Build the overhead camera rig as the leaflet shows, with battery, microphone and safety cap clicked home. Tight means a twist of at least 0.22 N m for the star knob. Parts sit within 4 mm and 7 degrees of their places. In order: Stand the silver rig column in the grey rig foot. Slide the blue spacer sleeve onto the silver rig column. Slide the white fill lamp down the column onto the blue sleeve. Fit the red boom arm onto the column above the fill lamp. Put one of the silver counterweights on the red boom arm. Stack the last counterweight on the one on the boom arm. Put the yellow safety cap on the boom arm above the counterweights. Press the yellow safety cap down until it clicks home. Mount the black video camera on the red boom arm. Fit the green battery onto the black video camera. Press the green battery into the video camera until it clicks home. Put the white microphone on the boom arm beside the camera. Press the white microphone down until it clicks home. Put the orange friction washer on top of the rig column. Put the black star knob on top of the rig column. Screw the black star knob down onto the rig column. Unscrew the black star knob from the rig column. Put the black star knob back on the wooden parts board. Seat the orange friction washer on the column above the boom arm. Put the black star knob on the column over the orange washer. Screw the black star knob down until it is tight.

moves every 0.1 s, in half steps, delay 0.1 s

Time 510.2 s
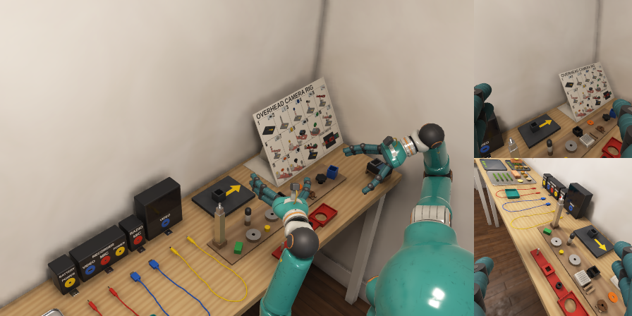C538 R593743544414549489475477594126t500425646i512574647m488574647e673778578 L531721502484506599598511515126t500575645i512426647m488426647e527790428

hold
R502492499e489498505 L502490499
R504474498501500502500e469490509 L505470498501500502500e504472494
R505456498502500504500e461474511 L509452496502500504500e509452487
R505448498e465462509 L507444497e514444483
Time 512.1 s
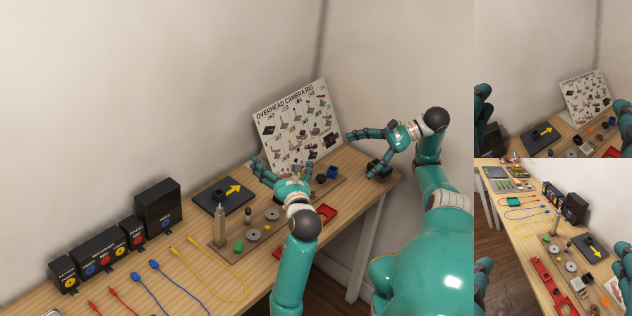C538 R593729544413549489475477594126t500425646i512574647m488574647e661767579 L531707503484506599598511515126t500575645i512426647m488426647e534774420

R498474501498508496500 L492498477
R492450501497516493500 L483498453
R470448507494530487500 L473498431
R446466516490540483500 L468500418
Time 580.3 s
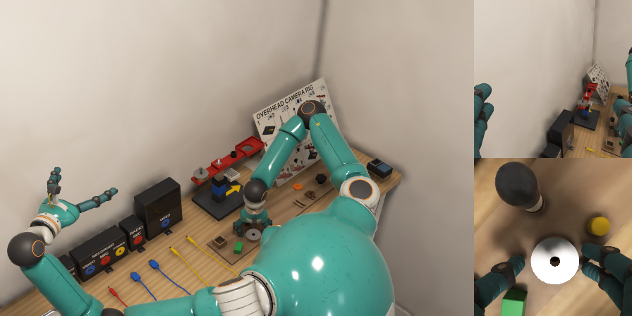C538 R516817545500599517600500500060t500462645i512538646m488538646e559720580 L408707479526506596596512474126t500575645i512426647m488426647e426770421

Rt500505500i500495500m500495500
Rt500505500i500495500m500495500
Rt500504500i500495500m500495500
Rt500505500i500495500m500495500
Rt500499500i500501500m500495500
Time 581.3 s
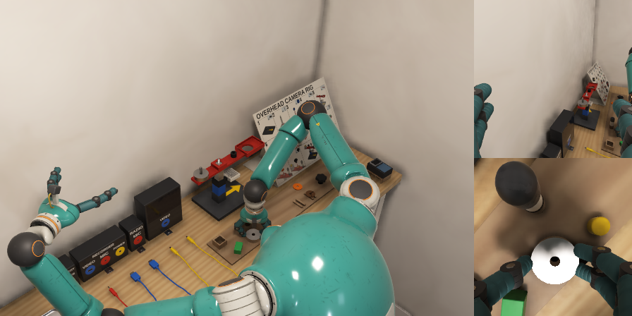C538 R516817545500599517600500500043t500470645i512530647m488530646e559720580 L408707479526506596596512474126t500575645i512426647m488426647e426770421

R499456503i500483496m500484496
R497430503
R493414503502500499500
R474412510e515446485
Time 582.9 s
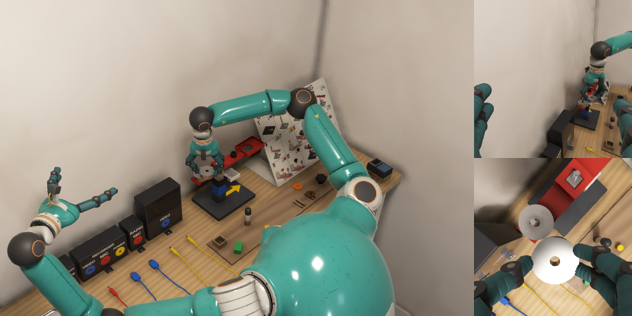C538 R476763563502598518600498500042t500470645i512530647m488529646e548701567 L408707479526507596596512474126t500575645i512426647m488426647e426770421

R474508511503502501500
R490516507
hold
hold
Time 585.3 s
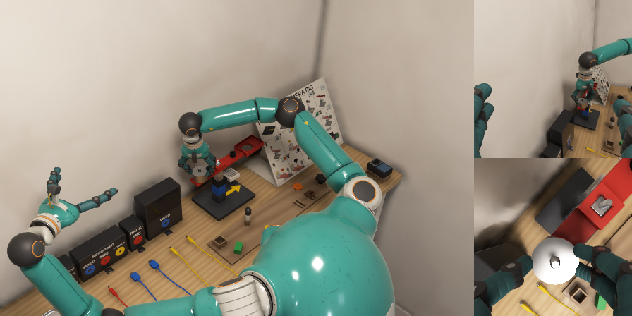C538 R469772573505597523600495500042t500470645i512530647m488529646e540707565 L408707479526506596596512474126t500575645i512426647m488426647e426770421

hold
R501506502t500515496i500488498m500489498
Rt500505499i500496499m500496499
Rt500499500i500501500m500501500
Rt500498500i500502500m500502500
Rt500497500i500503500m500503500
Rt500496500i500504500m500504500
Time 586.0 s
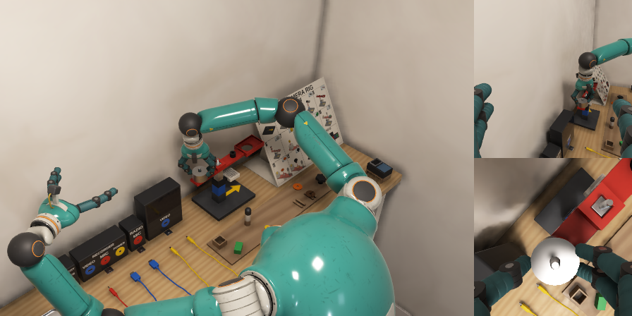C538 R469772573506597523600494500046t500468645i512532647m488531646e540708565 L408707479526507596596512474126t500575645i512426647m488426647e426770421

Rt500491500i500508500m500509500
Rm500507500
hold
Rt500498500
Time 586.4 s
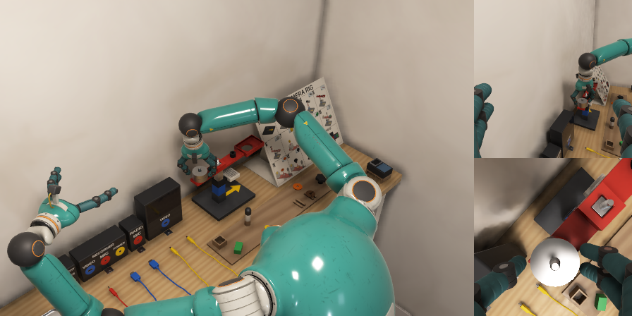C538 R470773573506597523600494500060t500461645i512538647m488538646e540708565 L408706479526506596596512474126t500575645i512426647m488426647e426770421

hold
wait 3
R499496498
R499478494
R499458492500502500500t500504500i500496500m500496500
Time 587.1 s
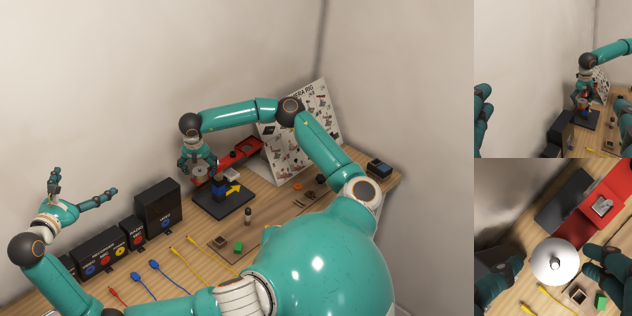C538 R470772573506597523600494500064t500459645i512540647m488539646e540708565 L408707479526506596596512474126t500575645i512426647m488426647e426770421

R505438491499506503500t500512500i500488500m500488500
R517430488497512508500t500512500i500488500
R546452486496518520500t500512500i500488500m500488500
R574484480496522530500t500503499i500497499m500498500
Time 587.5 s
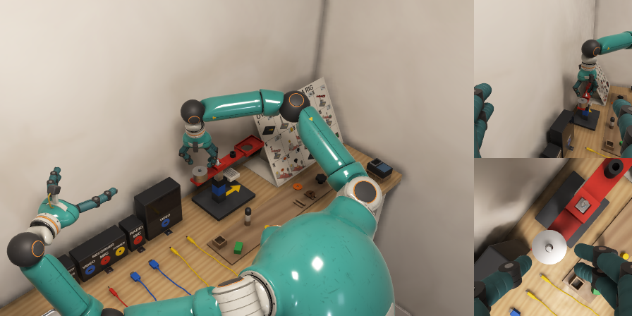C538 R472759571502598522600499493043t500470646i512530647m488529646e543702564 L408707479526506596596512474126t500575645i512426647m488426647e426770421

R588512476493528529500t500501500i500499500m500499500e617476542
R589530473493532523500t500503500i500498500m500498500
R581548475490536511500t500511497i500492498m500492498
R573558476488536503500t500501500i500499500m500500501
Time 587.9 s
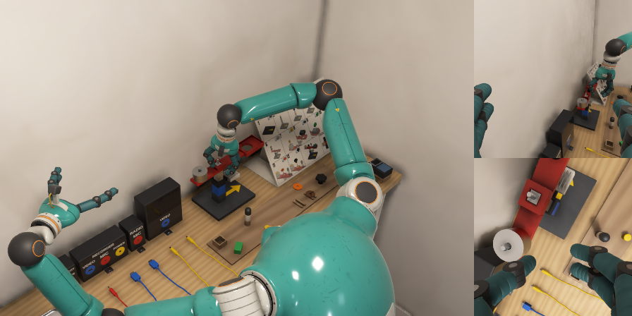C538 R490762566487597519594518471035t500474645i512526647m488526646e567697573 L408707479526506596596512474126t500575645i512426647m488426647e426770421

R567570479488536497500t500502500i500498500m500498500
R566570481489538494500t500507499i500494499m500494499
R568570480489538494500t500500501i500499500m500499500
R568570480488536497500t500497501i500501501
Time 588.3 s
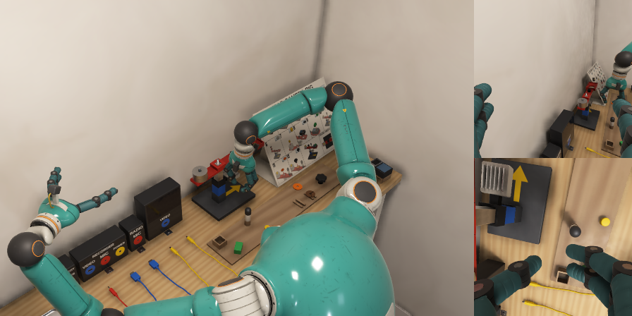C538 R505777561494599513582513445023t500481644i512520646m488521646e576700577 L408707479526506596596512474126t500575645i512426647m488426647e426770421

R568570480488536497500e532522512
R566568481489538494500e529520511
R562568481489536496500i500501500e527526512
R558568483489534496500t500499500e527526512
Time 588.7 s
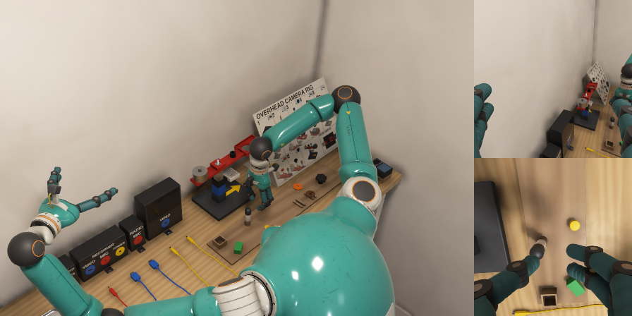C538 R520793557499600506564505423029t500477645i512523647m488523646e583705580 L408706479526506596596512474126t500575645i512426647m488426647e426770421

R543560487492526497500
R519546494496516500500
R505530498
R502512499500502500500
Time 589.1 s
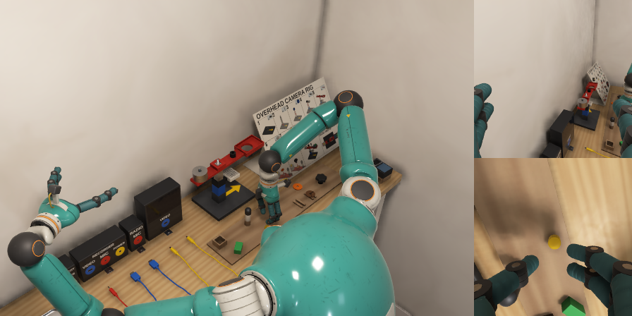C538 R528805555501600500550500413030t500476645i512523647m488523646e587711582 L408707479526506596596512474126t500575645i512426647m488426647e426770421

hold
hold
R501516502
R499536503499500503500
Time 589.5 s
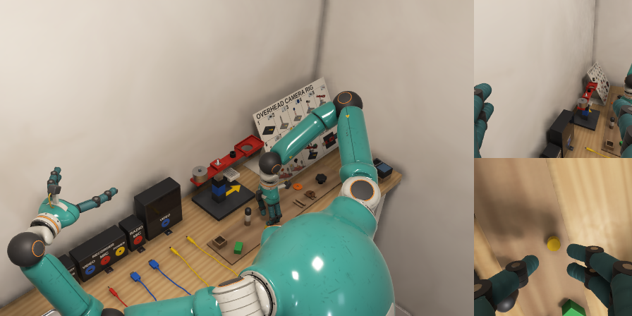C538 R528806555501600501550500413030t500476645i512523647m488523646e586712582 L408706479526506596596512474126t500575645i512426647m488426647e426770421

R501546502
R502544504
R501536502
R500528500
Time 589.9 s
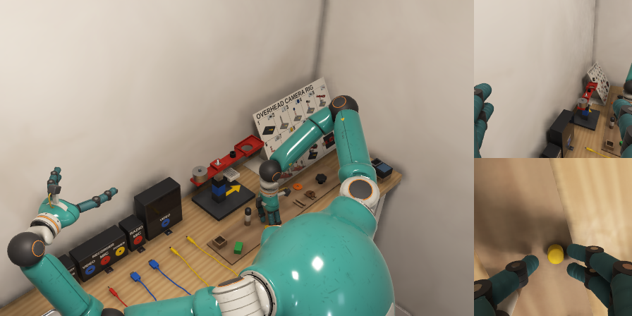C538 R528815555500600500550500413030t500476645i512523647m488523646e584717584 L408707479526507596596512474126t500575645i512426647m488426647e426770421

R502516499
R500504500
R500500500498500501500
Rt500504500i500496500m500496500
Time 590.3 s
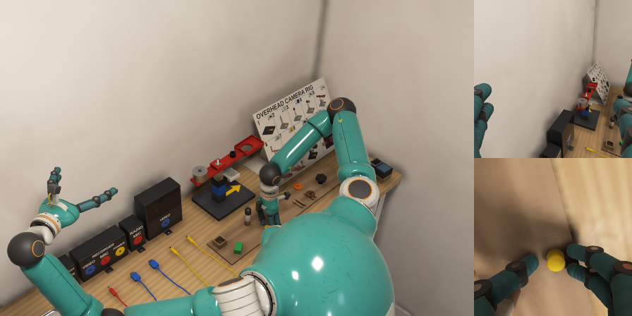C538 R528818555500600500550500413030t500476645i512523647m488523646e583719584 L408707479526506596596512474126t500575645i512426647m488426647e426770421

Ri500495500
Rt500504500i500495500m500496500
Rt500504500i500495500m500496500
Rt500504500i500495500m500496500
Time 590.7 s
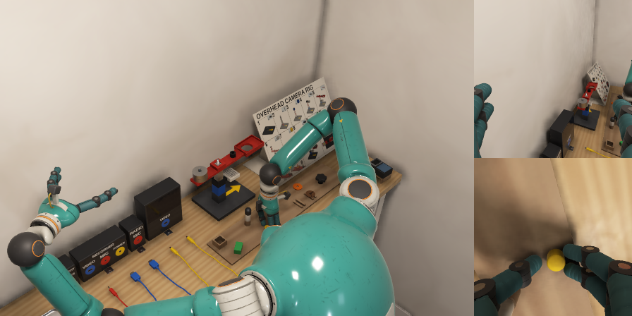C538 R528818555500600499550500413022t500480645i512518647m488519646e584719584 L408707479526506596596512474126t500575645i512426647m488426647e426770421

Rt500504500i500495500m500496500
Rt500504500i500495500m500496500
Rt500505500i500495500m500496500
Rt500499500i500500499m500496500
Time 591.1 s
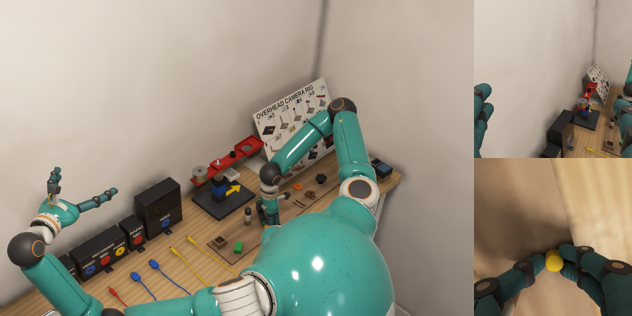C538 R528818555500600499550500413014t500484646i512514647m488514646e584719584 L408707479526506596596512474126t500575645i512426647m488426647e426770421

Ri500500499m500498500
Rt500506498i500495498m500497499
R500500500t500512496i500491497m500495497
R500496500t500515494i500489496m500492496e497492497
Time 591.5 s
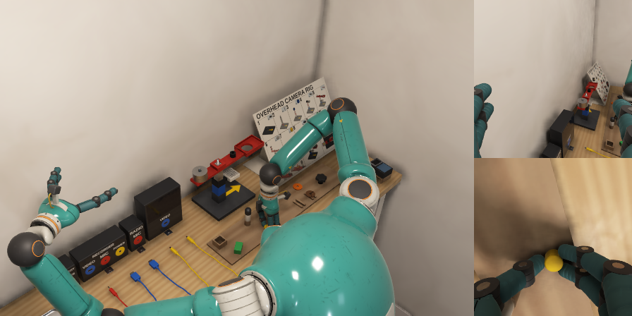C538 R528818555500600499550500413012t500484645i512513646m488513647e584719584 L408707479526506596596512474126t500575645i512426647m488426647e426770421

R500478500i500489496m500491496
R500454500502498499500t500512495
R500428500502496499500
R496412502500494500500
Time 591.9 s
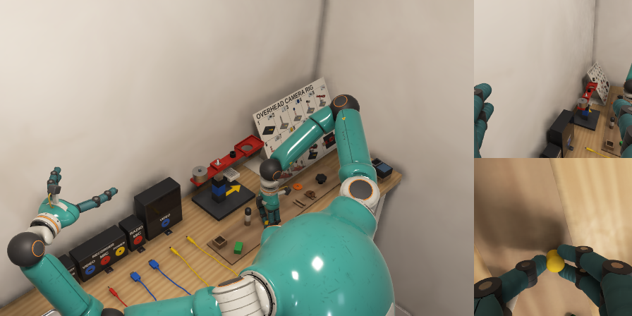C538 R528811555500600500550500414009t500486645i512513646m488512646e585716583 L408707479526506596596512474126t500575645i512426647m488426647e426770421

R487404506501494497500
R475406509501494497500e505456482
R453418512501492497500e477460484
R434430519501492497500
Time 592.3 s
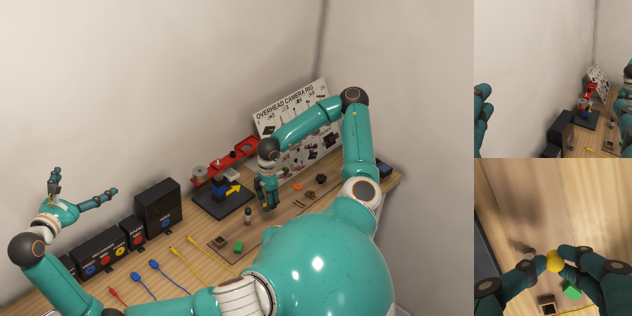C538 R524790556500600501555500416009t500486645i512513646m488512646e590707580 L408707479526506596596512474126t500575645i512426647m488426647e426770421

R420444523501492497500
R413452526501492497500
R410456525502492499500
R410456525502492499500
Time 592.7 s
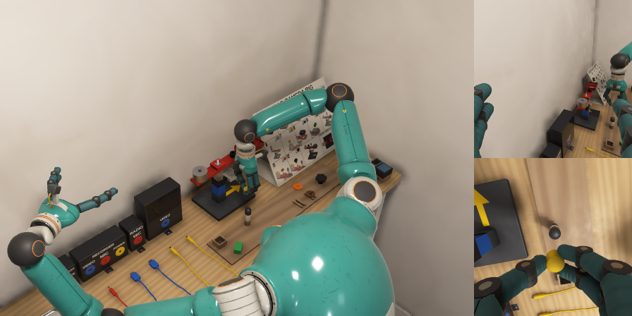C538 R506778561502600501560499420009t500486645i512513646m488512646e577702578 L408707479526507596596512474126t500575645i512426647m488426647e426770421

R412456524502492499500
R413456526502492499500
R411454527502492499500e423496469
R410456525504492498500
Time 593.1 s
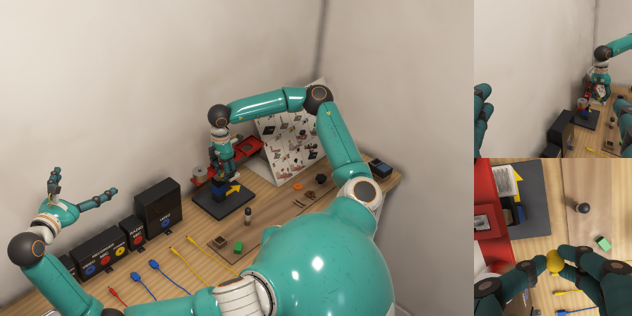C538 R487768567503600502565499424009t500486645i512513646m488512646e561702574 L408707479526507596596512474126t500575645i512426647m488426647e426770421

R412456524504492500500
R420464523503494501500
R445490518502496499500
R470516511502496499500
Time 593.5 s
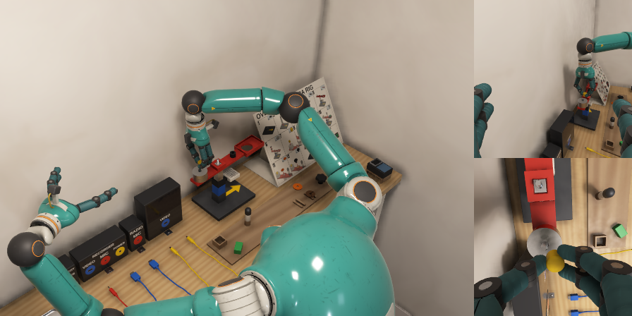C538 R469760571504600503569499428009t500486645i512513646m488512646e543703565 L408707479526506596596512474126t500575645i512426647m488426647e426770421

R489518505
hold
R501500502501500502500
hold
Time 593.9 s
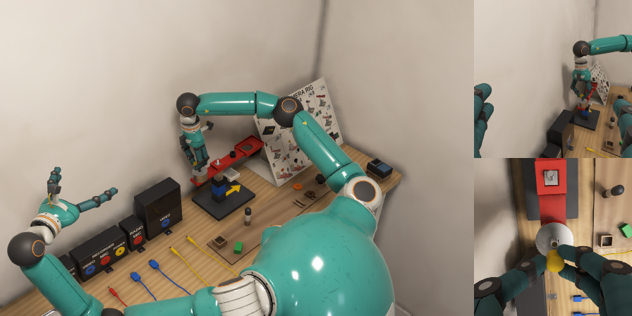C538 R467762572505600504570500429009t500486645i512513646m488512646e538706563 L408706479526506596596512474126t500575645i512426647m488426647e426770421

hold
R508506507499500498500
R515510513498500496500
R511514510
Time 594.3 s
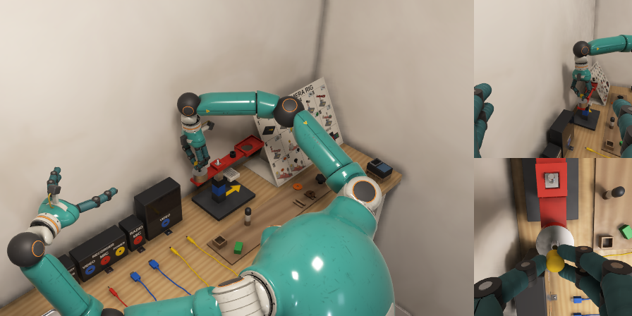C538 R468763573505600504570499429009t500486645i512513646m488512646e539706563 L408707479526506596596512474126t500575645i512426647m488426647e426770421

R504512505
R501512502
R500514500
R500516500
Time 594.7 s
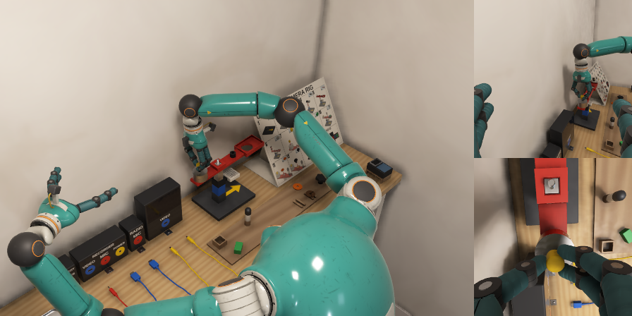C538 R469766574506600503570498429009t500486645i512513646m488512646e540707565 L408707479526506596596512474126t500575645i512426647m488426647e426770421

R501514502
R501508502
hold
hold
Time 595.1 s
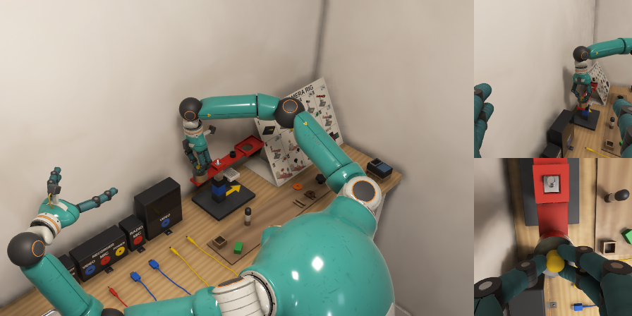C538 R469768574506600503570498429009t500486645i512513646m488512646e540708565 L408707479526506596596512474126t500575645i512426647m488426647e426770421

Rt500508497i500492498m500493498
R500502500t500503499i500497499m500498499
Rt500499500i500501500m500501500
R500500500t500498500i500502500m500502500
Rt500497500i500503500m500503500
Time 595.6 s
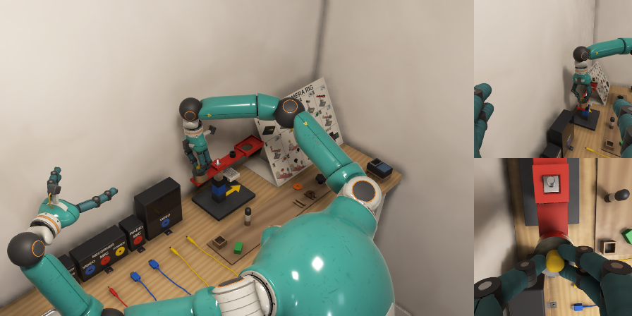C538 R469768574506600503570498429012t500485645i512514647m488513646e540709565 L408707479526506596596512474126t500575645i512426647m488426647e426770421

Rt500496500i500504500m500504500
Rt500495500i500506500m500506500
hold
Ri500503500
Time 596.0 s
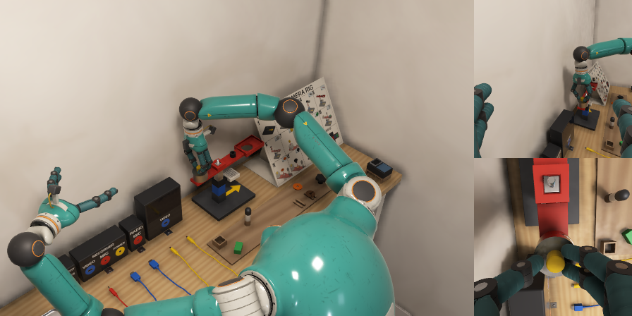C538 R469769574506600503570498429020t500481645i512518647m488518646e540709565 L408707479526506596596512474126t500575645i512426647m488426647e426770421

hold
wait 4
R500498500
R500486500
R499474498
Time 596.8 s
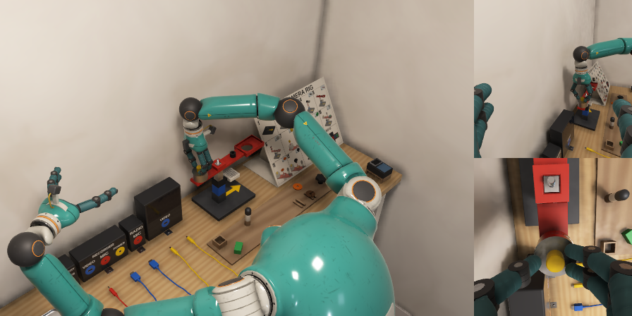C538 R469768574506600503570498429025t500479645i512521647m488521646e540708565 L408707479526506596596512474126t500575645i512426647m488426647e426770421

R506474489
R513482481
R517490479
R516498482
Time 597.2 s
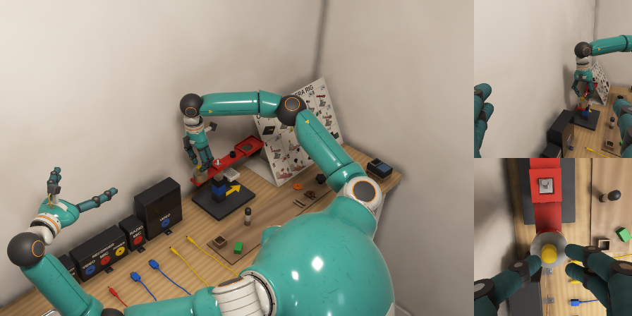C538 R471763572506600503570498429025t500479645i512521647m488521646e542706565 L408707479526506596596512474126t500575645i512426647m488426647e426770421

R510508489
R503516497
R500522500
R500524500
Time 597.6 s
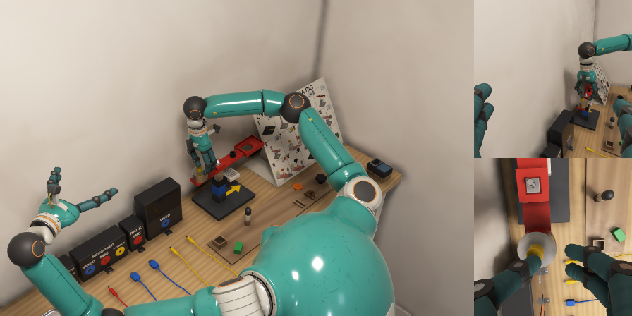C538 R473764570505600504570499429025t500479645i512521647m488521646e544705566 L408707479526506596596512474126t500575645i512426647m488426647e426770421

R502530499t500498501
R503534501
R504534498t500496503
R504532498t500495504
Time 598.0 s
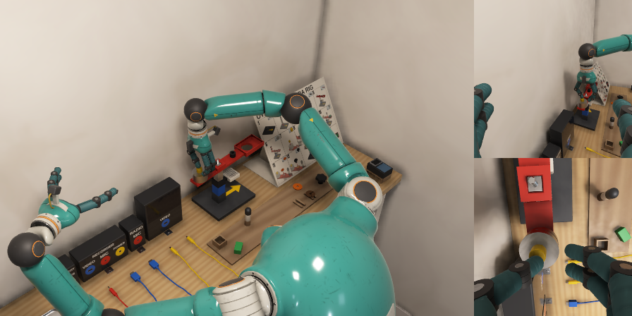C538 R472766570504600505570501429022t500481643i512521647m488521646e544705566 L408707479526506596596512474126t500575645i512426647m488426647e426770421

R504520498t500494505
R504504498t500493505
R504488498t500493504
R502474499t500493503
